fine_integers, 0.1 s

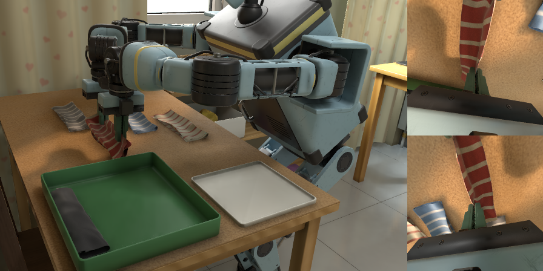R 539 -147 57, 5 2 -100, 100 4 5, 3. L 530 -14 56, 5 1 -100, -100 -5 -5, 4. Base. Camera 833 968 506, -46 -80 -40, -88 48 5
53891,-14696,5652,21579,22516,662,330,53010,-1367,5588,-22465,21379,-524,355,0,0,0

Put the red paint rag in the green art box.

54115,-14402,6352,21540,22480,555,406,53252,-996,6189,-22455,21375,-334,451,-4,-17,-2
